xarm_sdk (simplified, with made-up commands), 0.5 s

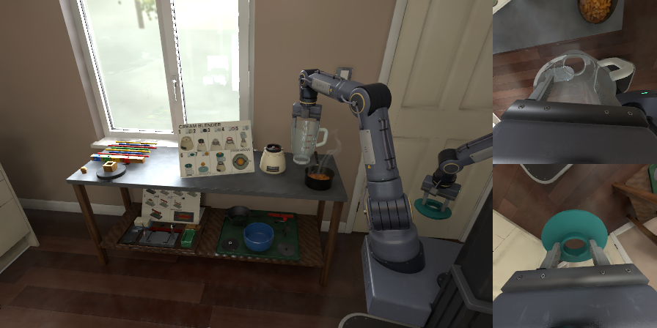R 342 -34 149, 23 -12 -97, 46 89 0, 55. L 414 497 367, 0 0 -100, -9 -100 0, 80. Base. Camera -707 437 811, 84 24 -48, 27 -96 0
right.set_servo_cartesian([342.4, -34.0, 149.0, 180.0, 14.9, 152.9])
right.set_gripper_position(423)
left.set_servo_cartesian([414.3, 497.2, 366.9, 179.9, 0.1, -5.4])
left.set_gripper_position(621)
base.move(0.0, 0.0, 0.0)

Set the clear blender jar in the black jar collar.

right.set_servo_cartesian([342.2, -33.8, 149.2, 180.0, 15.0, 152.9])
right.set_gripper_position(346)
left.set_servo_cartesian([414.0, 497.5, 367.8, 179.8, 0.1, -5.4])
left.set_gripper_position(647)
base.move(19.8, -10.3, 0.3)
